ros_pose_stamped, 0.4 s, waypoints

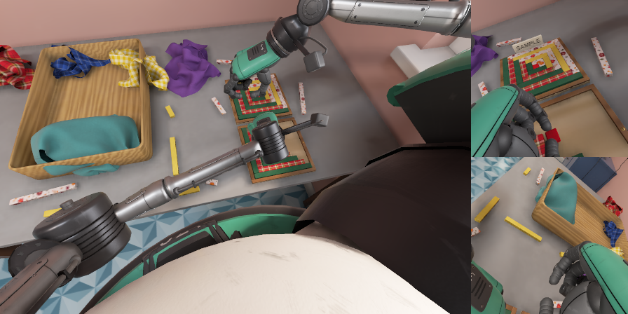R 381 -226 164, 0 1 -100, 36 93 0, 9, tips 18 30 107, 18 64 108, 6 43 74, -10 40 66, -22 39 59. L 296 -286 56, -10 -35 -93, -97 22 2, 4, tips 17 -33 107, 18 -59 108, 7 -44 63, -10 -42 56, -22 -42 51. Base. Head -27 61. Camera 89 -31 549, 37 -23 -90, -46 -89 3
right_pose: {position: {x: 0.3814, y: -0.2260, z: 0.1643}, orientation: {x: -0.184, y: -0.983, z: -0.002, w: 0.001}}
right_gripper: {position: 0.0086}
right_thumb: {thumb_x: 0.0177, thumb_y: 0.0301, thumb_z: 0.1068}
right_index: {index_x: 0.0175, index_y: 0.0642, index_z: 0.1081}
right_middle: {middle_x: 0.0058, middle_y: 0.0433, middle_z: 0.0742}
right_ring: {ring_x: -0.0097, ring_y: 0.0399, ring_z: 0.0659}
right_little: {little_x: -0.0217, little_y: 0.0390, little_z: 0.0591}
left_pose: {position: {x: 0.2956, y: -0.2859, z: 0.0559}, orientation: {x: 0.613, y: -0.768, z: 0.108, w: 0.150}}
left_gripper: {position: 0.0038}
left_thumb: {thumb_x: 0.0175, thumb_y: -0.0327, thumb_z: 0.1070}
left_index: {index_x: 0.0182, index_y: -0.0589, index_z: 0.1082}
left_middle: {middle_x: 0.0065, middle_y: -0.0443, middle_z: 0.0630}
left_ring: {ring_x: -0.0098, ring_y: -0.0423, ring_z: 0.0561}
left_little: {little_x: -0.0221, little_y: -0.0421, little_z: 0.0510}
base: {forward: 0.0000, left: 0.0000, turn_left: 0.000}
head: {pan: -0.478, tilt: 1.058}

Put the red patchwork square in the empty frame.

right_pose: {position: {x: 0.3810, y: -0.2256, z: 0.1646}, orientation: {x: -0.184, y: -0.983, z: -0.003, w: 0.001}}
right_gripper: {position: 0.0089}
right_thumb: {thumb_x: 0.0176, thumb_y: 0.0301, thumb_z: 0.1068}
right_index: {index_x: 0.0174, index_y: 0.0635, index_z: 0.1081}
right_middle: {middle_x: 0.0057, middle_y: 0.0434, middle_z: 0.0745}
right_ring: {ring_x: -0.0097, ring_y: 0.0399, ring_z: 0.0654}
right_little: {little_x: -0.0212, little_y: 0.0390, little_z: 0.0590}
left_pose: {position: {x: 0.2914, y: -0.2997, z: 0.0273}, orientation: {x: 0.602, y: -0.775, z: 0.108, w: 0.157}}
left_gripper: {position: 0.0000}
left_thumb: {thumb_x: 0.0175, thumb_y: -0.0399, thumb_z: 0.1034}
left_index: {index_x: 0.0191, index_y: -0.0525, index_z: 0.1049}
left_ring: {ring_x: -0.0099, ring_y: -0.0424, ring_z: 0.0560}
left_little: {little_x: -0.0218, little_y: -0.0421, little_z: 0.0509}
